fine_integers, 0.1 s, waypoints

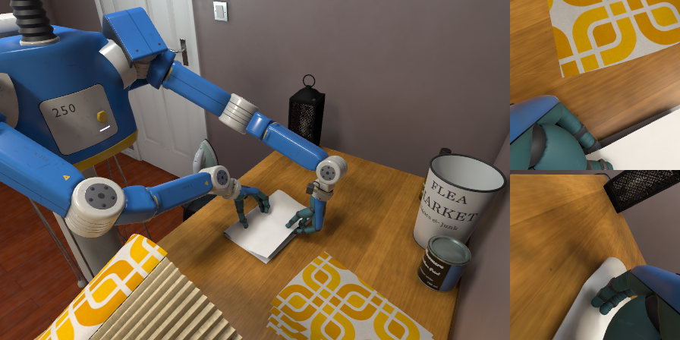R 432 283 775, 34 -1 -94, 10 99 3, 73, tips 14 3 124, 20 90 126, 4 91 125. L 563 293 789, -73 -33 -60, -64 2 76, 0, tips 15 -38 125, 16 -55 125, 6 -43 72. Base. Camera 881 -338 1480, -48 67 -56, 82 57 -1
43150,28336,77478,1499,27862,122,7319,1353,253,12434,1982,9049,12558,414,9096,12535,56256,29297,78868,17085,-14834,-4712,0,1538,-3753,12465,1645,-5450,12536,645,-4329,7175,0,0,0

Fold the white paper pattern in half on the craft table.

43195,28270,77115,1477,27915,82,7223,1631,332,12429,2110,9022,12563,410,9128,12535,58289,29735,80923,16537,-16320,-4577,1721,1493,-2343,12453,1451,-7111,12555,644,-4349,7431,61,-8,2
